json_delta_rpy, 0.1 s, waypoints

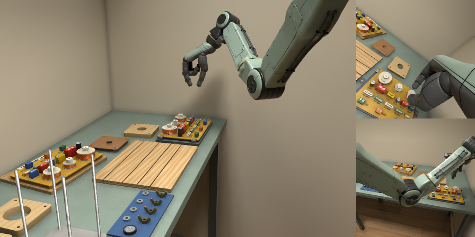R 567 -384 215, 0 1 -100, 99 12 0, 6, tips 20 38 149, 21 74 150, 8 52 89, -13 48 79. Camera 57 906 503, 39 -87 -30, -91 -41 -1

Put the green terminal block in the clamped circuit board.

{"arm": {"position": {"x": 5.9, "y": -13.1, "z": 13.8}, "rotation": {"roll": -0.1, "pitch": -0.1, "yaw": 0.0}, "thumb": {"thumb_x": -0.1, "thumb_y": 0.1, "thumb_z": 0.0}, "index": {"index_x": -0.1, "index_y": -0.1, "index_z": 0.0}, "middle": {"middle_x": -0.1, "middle_y": 0.1, "middle_z": 0.2}, "ring": {"ring_x": -0.2, "ring_y": -0.4, "ring_z": 0.0}}}
